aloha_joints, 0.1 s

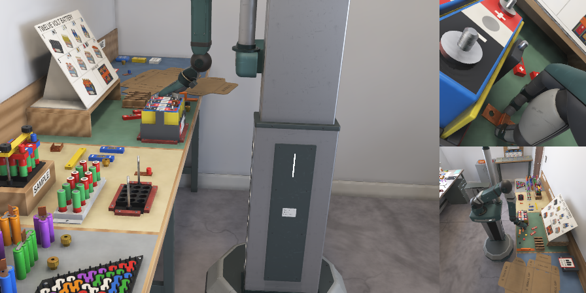R joints -81 54 127 -38 0, 111 439 835, 0 0 -100, 15 99 0, 7, tips 15 30 124, 16 60 126, 6 44 68. Torso joints 746. Base. Camera -1657 223 1431, 93 1 -37, 3 -100 4
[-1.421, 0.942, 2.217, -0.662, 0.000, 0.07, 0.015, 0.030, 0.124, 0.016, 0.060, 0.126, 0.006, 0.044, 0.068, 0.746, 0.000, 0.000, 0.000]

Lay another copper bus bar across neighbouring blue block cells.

[-1.421, 0.887, 2.245, -0.635, 0.000, 0.00, 0.017, 0.047, 0.119, 0.019, 0.044, 0.120, 0.006, 0.044, 0.065, 0.746, 0.000, 0.000, 0.000]
